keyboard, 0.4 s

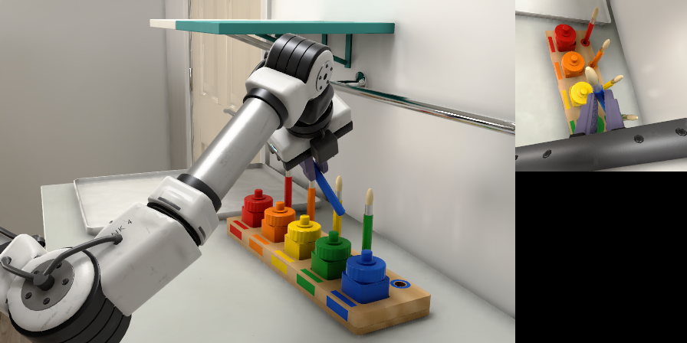R 88 220 845, 17 72 67, 83 -47 30, 12. Base. Camera 402, 0 26 97, 100 -1 0

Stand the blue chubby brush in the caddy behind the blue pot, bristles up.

> d84 f9 s63 i10 e12 j21 x5
